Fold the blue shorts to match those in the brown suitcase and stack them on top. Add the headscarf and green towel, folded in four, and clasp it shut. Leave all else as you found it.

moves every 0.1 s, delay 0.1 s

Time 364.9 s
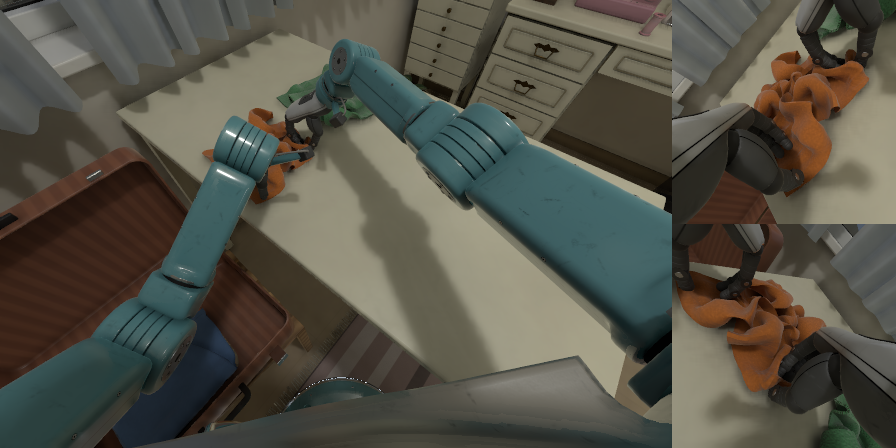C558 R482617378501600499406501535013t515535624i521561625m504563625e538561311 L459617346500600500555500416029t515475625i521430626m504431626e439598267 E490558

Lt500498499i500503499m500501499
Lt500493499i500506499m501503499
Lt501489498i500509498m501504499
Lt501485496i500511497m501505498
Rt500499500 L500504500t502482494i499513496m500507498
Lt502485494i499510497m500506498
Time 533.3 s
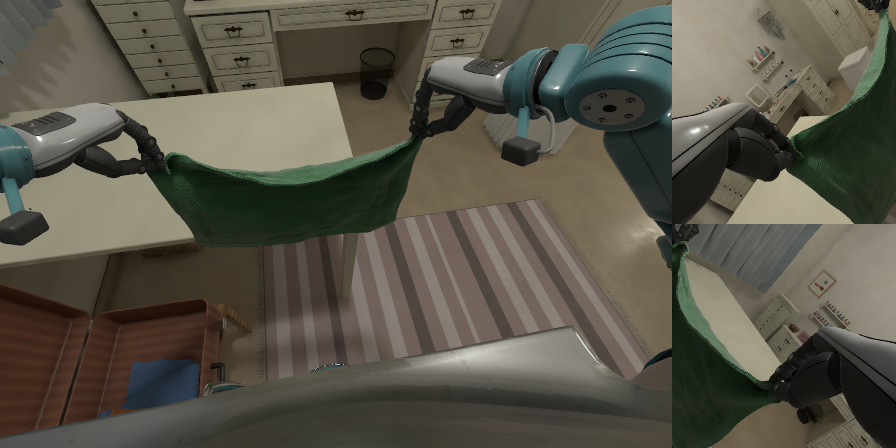C558 R531571338479594526442466574000t515538625i521550626m504547624e611575284 L434575321512594532466534412000t515450620i522446624m503448623e377576240 E490558

hold
hold
hold
hold
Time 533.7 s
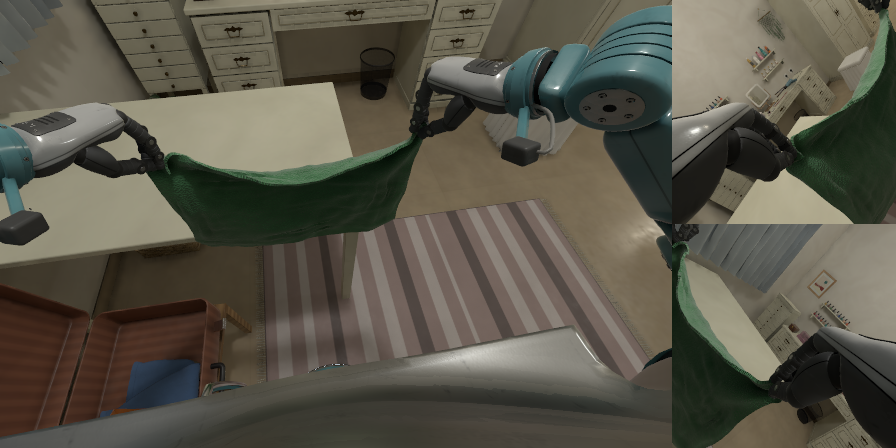C558 R531571338479594526442466574000t515538625i521550626m504547624e611575284 L434575321512594532466534412000t515450620i522446624m503448623e377576240 E490558

hold
hold
hold
hold
hold
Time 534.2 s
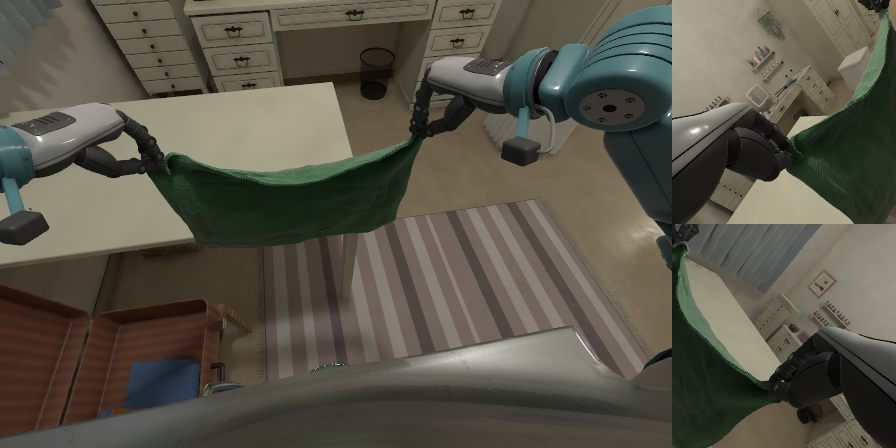C558 R531571338479594526442466574000t515538625i521550626m504547624e611575284 L434575321512594532466534412000t515450620i522446624m503448623e377576240 E490558

hold
hold
R500510500501501500500 L500510499500499500500
R500521499501503500500 L500521499501498500500
R500525498501503501500 L501526499501498499500
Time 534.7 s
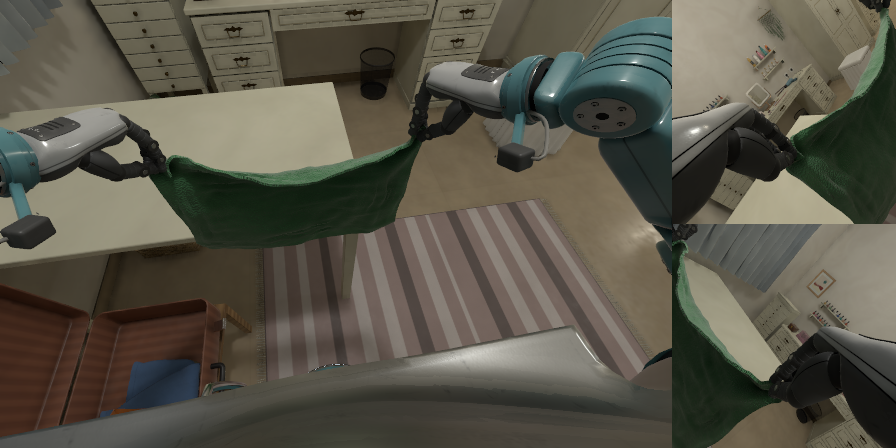C558 R531574338479594527443466575000t515538625i521550626m504547624e611576283 L434578321512594532467534412000t515450620i522446624m503448623e377577239 E490558

R500525499501503501500 L501525499501498499500
R500525500501503500500 L500525499501498500500
R500525499501503500500 L500525499501498500500
R500525499501503500500 L501525499501498500500
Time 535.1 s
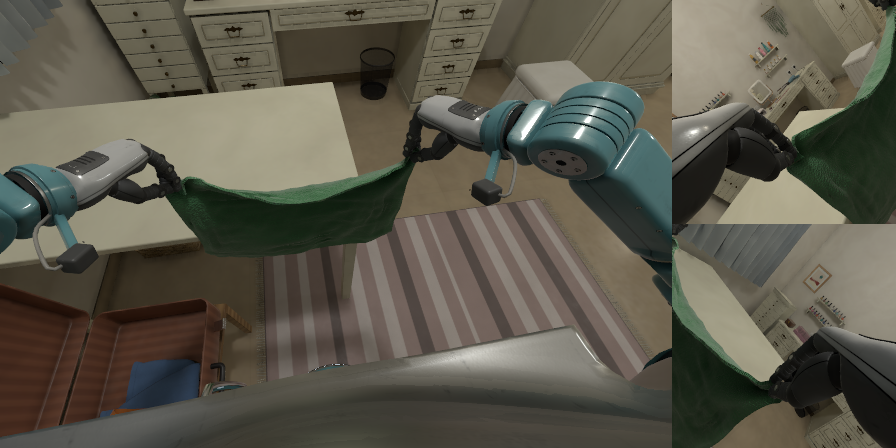C558 R531585338480593530447464577000t515538625i521550626m504547624e612581276 L434589321511593534470535411000t515450620i522446624m503448623e379582232 E490558

R500526499501503500500 L501525499501498500500
R500526500501503501500 L500525499501498500500
R500525501502503501500 L499525500502499499500
R500524504502502501500 L499525503503499499500
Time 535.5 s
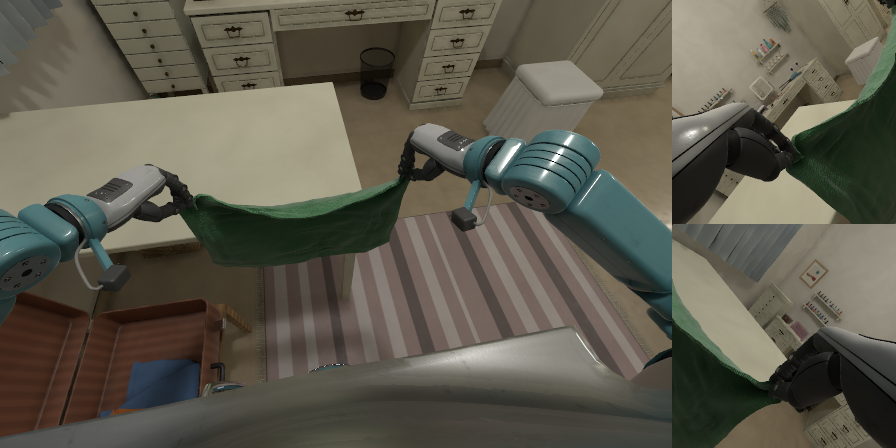C558 R531597338480592533451462578000t515538625i521550626m504547624e611588267 L434601320511593536473538412000t515450620i522446624m503448623e383587224 E490558

R499524506502501502500 L499524507503499499500
R499524507503500502500 L499524508503500499500
R499524508504500502500 L498524508504500499500
R499524508504500502500 L498524507504500499500
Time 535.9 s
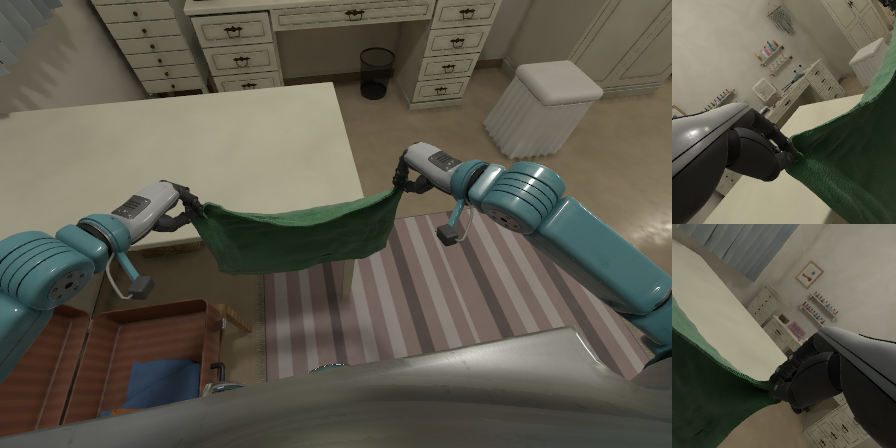C558 R531606340478591536452458577000t515538625i521550626m504547624e610591263 L434610323512591540473542413000t515450620i522446624m503448623e386590222 E490558

R499522507503500502500 L499522507503500499500
R499514504 L499514504
L500504502501500500500
L500500500
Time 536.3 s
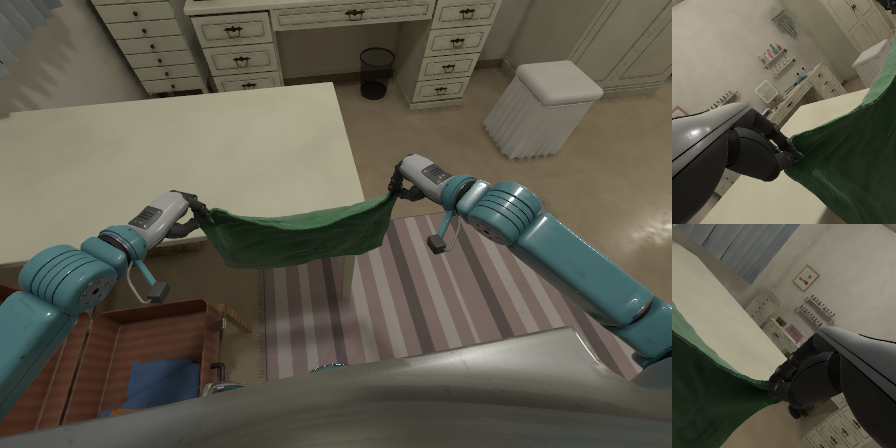C558 R530614343476589539453454576000t515538625i521550626m504547624e607594259 L433617326513589543474545415000t515450620i522446624m503448623e389593220 E490558

hold
hold
hold
R500499501 L499499501
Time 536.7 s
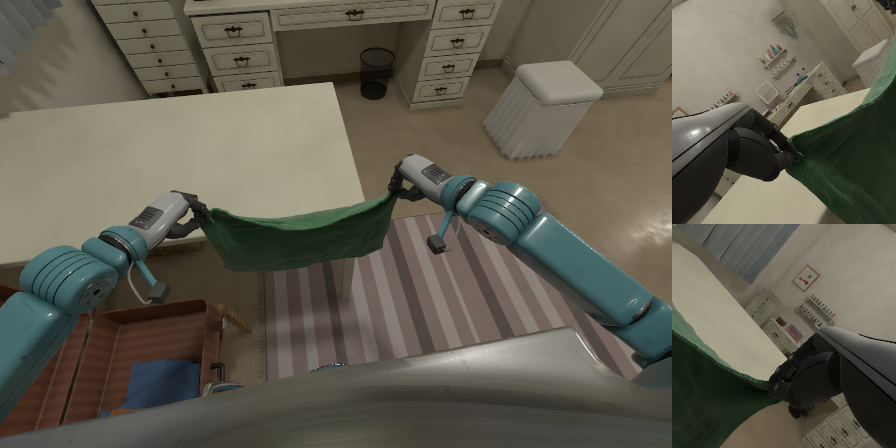C558 R530614343476589539453454576000t515538625i521550626m504547624e607594259 L434617326513589543474545415000t515450620i522446624m503448623e389593220 E490558

hold
R501500501
hold
hold
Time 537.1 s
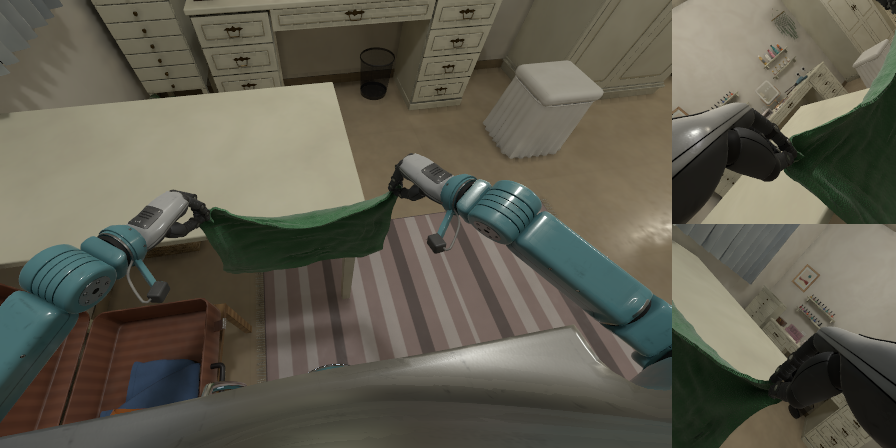C558 R530614343476589539453454576000t515538625i521550626m504547624e607594259 L433617326513589543474545415000t515450620i522446624m503448623e389593220 E490558

hold
hold
hold
hold
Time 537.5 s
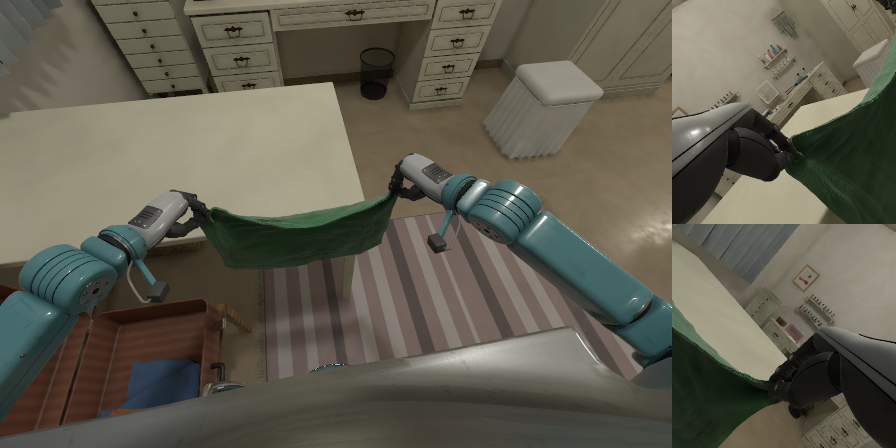C558 R530614343476589539453454576000t515538625i521550626m504547624e608594259 L433617326513589543474545415000t515450620i522446624m503448623e389593220 E490558

hold
hold
hold
hold
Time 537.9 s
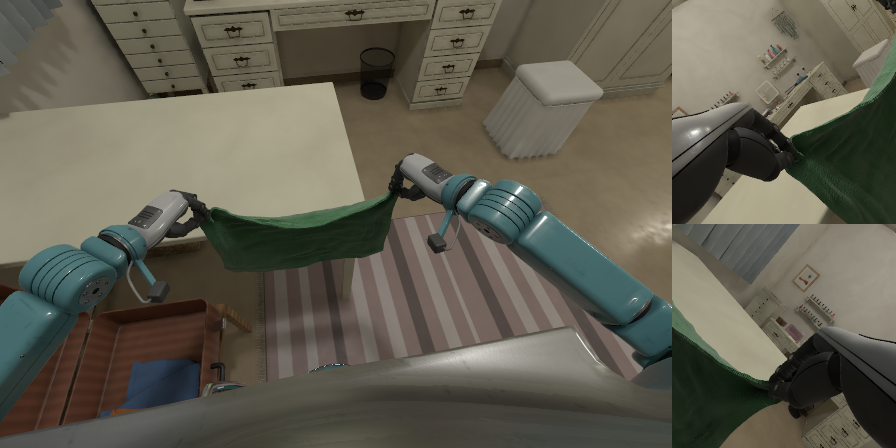C558 R530614343476589539453454576000t515538625i521550626m504547624e608594259 L433617326513589543474545415000t515450620i522446624m503448623e389593220 E490558

hold
hold
hold
hold
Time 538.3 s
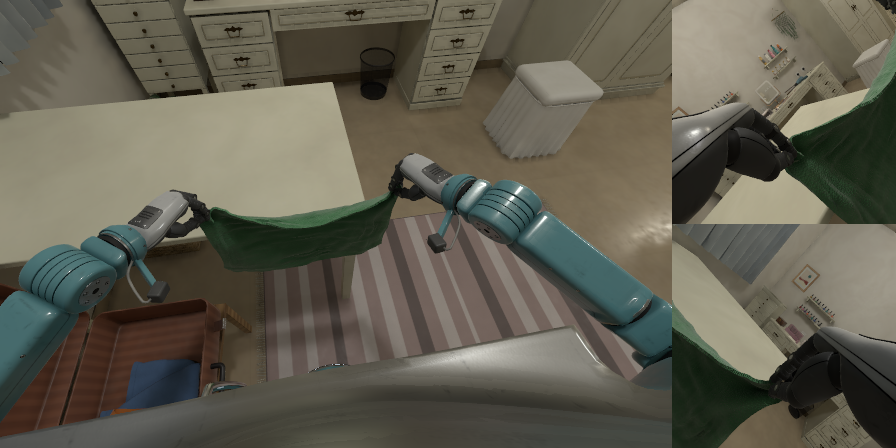C558 R530614343476589539453454576000t515538625i521550626m504547624e608594259 L433617326513589543474545415000t515450620i522446624m503448623e389593220 E490558

hold
hold
hold
hold
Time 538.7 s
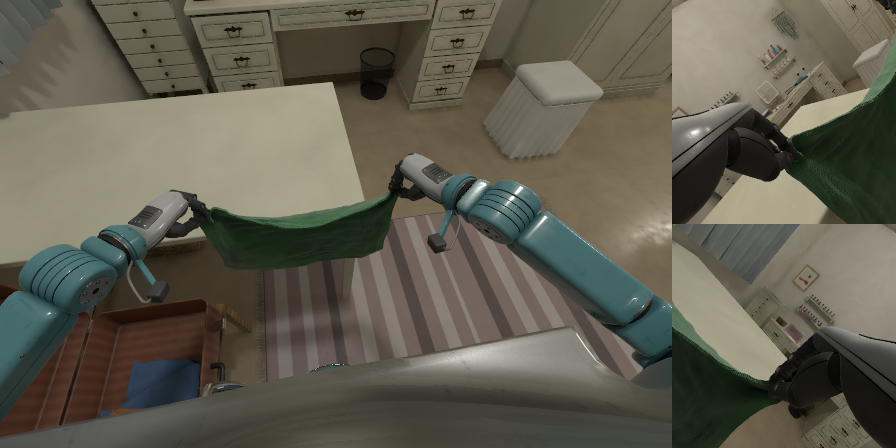C558 R530614343476589539453454576000t515538625i521550626m504547624e608594259 L433617326513589543474545415000t515450620i522446624m503448623e389593220 E490558

hold
hold
hold
hold
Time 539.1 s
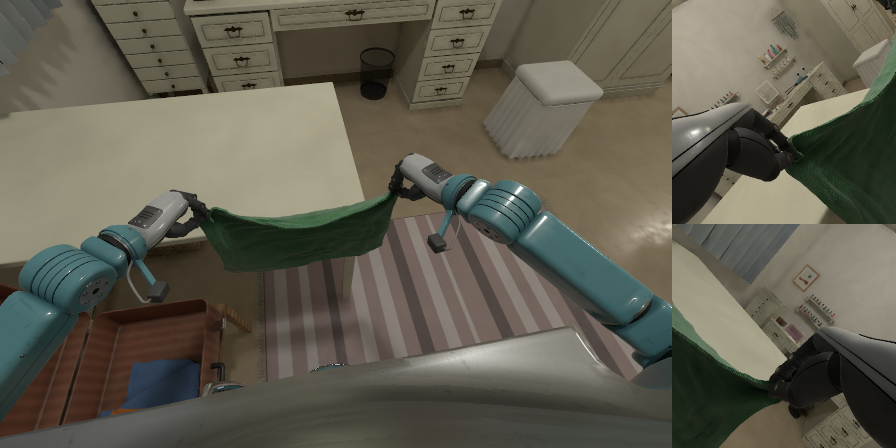C558 R530614343476589539453454576000t515538625i521550626m504547624e608594259 L433617326513589543474545415000t515450620i522446624m503448623e389593220 E490558

hold
hold
hold
hold
hold
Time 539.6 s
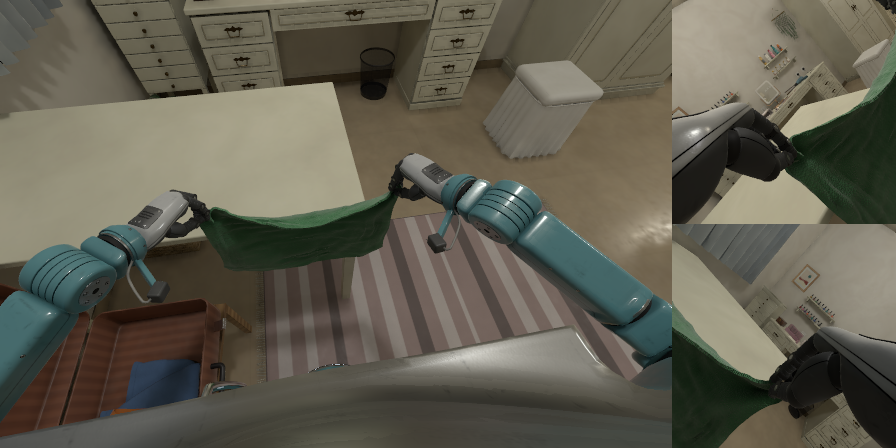C558 R530614343476589539453454576000t515538625i521550626m504547624e608594259 L433617326513589543474545415000t515450620i522446624m503448623e389593220 E490558

hold
R499505506501500501500 L499505506501500500500
R497511512502500501500 L498510513502500499500
R497513515502500501500 L497514515503500499500
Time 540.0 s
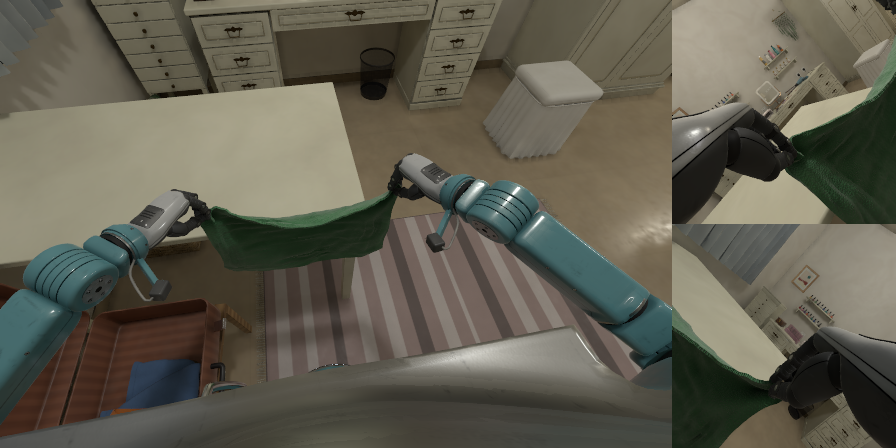C558 R530615345475588540454453575000t515538625i521550626m504547624e607594259 L433618328513589544474546415000t515450620i522446624m503448623e389594220 E490558

R497513515503500501500 L497514515503500499500
R498513514503500502500 L497513515503500499500
R497513514502500502500 L497513515503500499500
R497513515502500501500 L497513515503500499500
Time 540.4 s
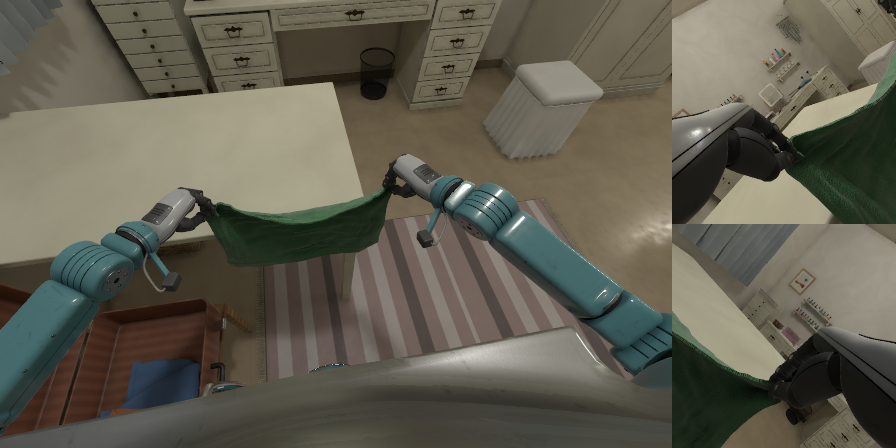C558 R529621351474586543455450573000t515538625i521550626m504547624e603597261 L432624335515586548475550417000t515450620i522446624m503448623e391595224 E490558

R497513515503500501500 L498512514
R498509516503501502500 L498509515502499500500
R497506517 L497505517503498499500
R496504519502502501500 L497504517502497499500
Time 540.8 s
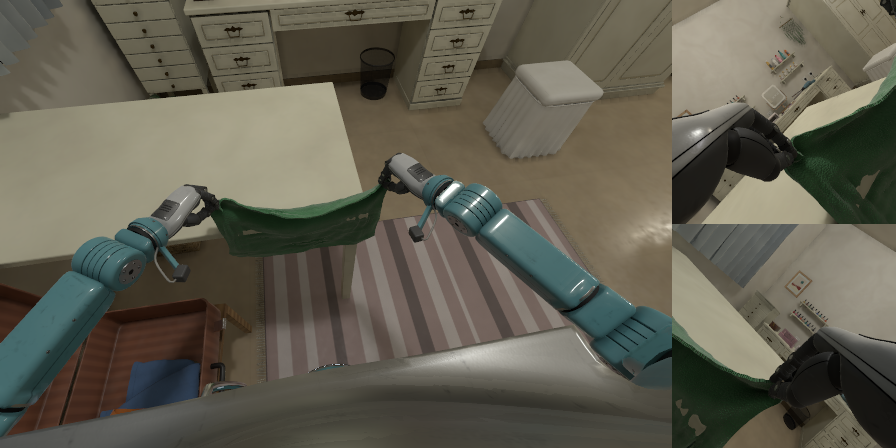C558 R527626359472584546456446572000t515538625i521550626m504547624e598599265 L431629342515584552476554419000t515450620i522446624m503448623e394597230 E490558

R497504519502502501500 L497503517502497500500
R497503519502502501500 L497503517502497500500
R497503519502503501500 L497503517502497500500
R496504519502503501500 L497503517502497499500
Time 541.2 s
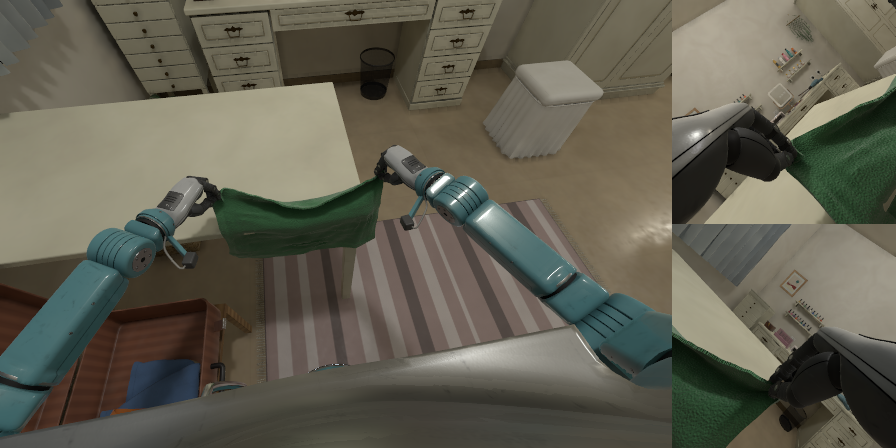C558 R526627368472582549459443572000t515538625i521550626m504547624e593601269 L429630350513583555480556420000t515450620i522446624m503448623e398599235 E490558

R497503520502502501500 L497503518503497499500
R497502520502502501500 L497502518
R497502519 L497501518501498500500
R496501519501501501500 L496500518501498500500
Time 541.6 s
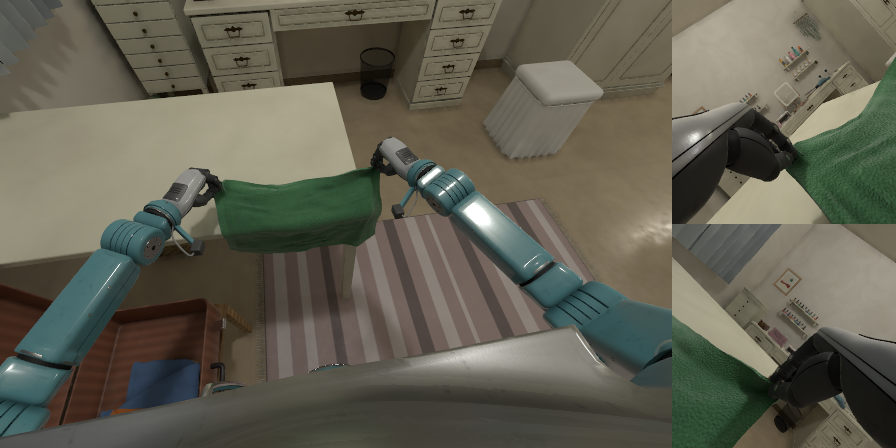C558 R524628376473581552462441571000t515538625i521550626m504547624e587601274 L428631358512581557483559421000t515450620i522446624m503448623e401600241 E490558

R496500519501501501500 L497500518501498500500
R497500520501501500500 L497500519501498500500
R498500518501501500500 L497500518501498500500
R498500511 L498499511
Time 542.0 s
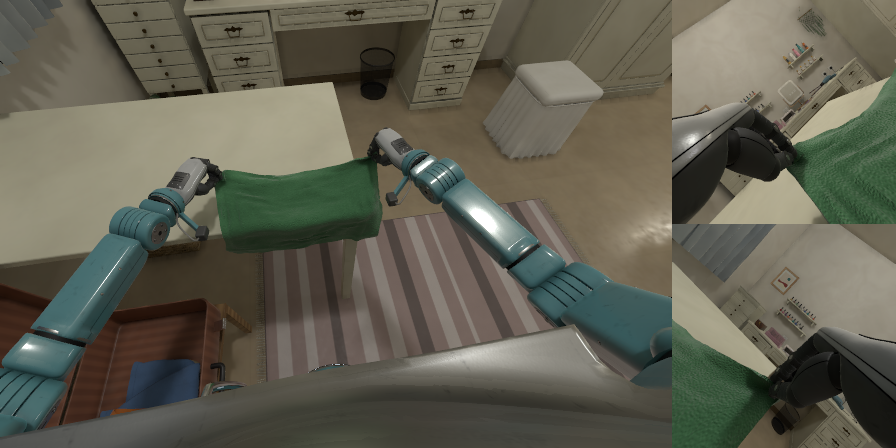C558 R523628384473580553463440571000t515538625i521550626m504547624e584600279 L427631365511580559485560421000t515450620i522446624m503448623e403599247 E490558

R499500504
hold
hold
hold
